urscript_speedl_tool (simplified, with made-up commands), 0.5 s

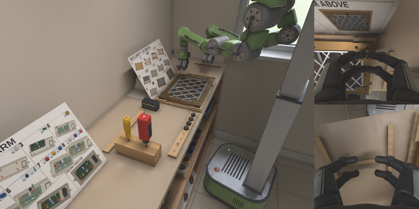R 373 606 1424, 0 100 0, -53 0 -85, 36, tips 18 -26 131, 18 26 131, -18 26 131, -18 -26 131. L 169 600 1328, 0 100 0, 43 0 90, 3, tips 18 10 131, 18 -9 131, -18 -6 130, -18 6 130. Base. Camera 676, -2 56 83, 100 3 0

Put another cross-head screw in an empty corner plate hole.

right: speedl(in_tool([0.000, 0.000, 0.000, 0.00, 0.00, 0.00]), a=5)
right: rq_move(183)
right: set_thumb([0.000, 0.000, 0.000])
right: set_index([0.000, 0.000, 0.000])
right: set_middle([0.000, 0.000, 0.000])
right: set_ring([0.000, 0.000, 0.000])
left: speedl(in_tool([0.000, 0.001, 0.016, 0.00, 0.00, 0.00]), a=5)
left: rq_move(255)
left: set_thumb([0.000, 0.000, 0.000])
left: set_index([0.000, 0.000, 0.000])
left: set_middle([0.000, 0.000, 0.000])
left: set_ring([0.000, 0.000, 0.000])
set_base([0.000, 0.000, 0.000])
